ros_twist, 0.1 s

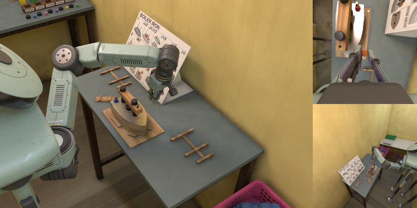R 675 109 163, -2 32 -95, 99 10 2, 16. Base. Camera 122 -726 1023, 41 62 -67, 83 -55 0

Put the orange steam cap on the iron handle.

twist: {linear: {x: -0.173, y: 0.023, z: 0.069}, angular: {x: -0.03, y: 0.01, z: 0.46}}
gripper: {position: 0.010}
cmd_vel: {linear: {x: 0.000, y: 0.000}, angular: {z: 0.00}}
